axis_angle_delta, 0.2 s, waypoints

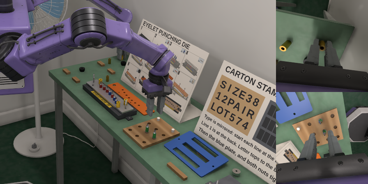R 540 -261 127, 0 0 -100, -98 -18 0, 30. L 598 438 19, 0 0 -100, 94 34 0, 18. Base. Camera 80 -1436 902, 28 83 -49, 96 -27 8

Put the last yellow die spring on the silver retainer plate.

left position: 0.0 0.0 0.0; gripper: 0.8
base: 0.0 0.0 0.0
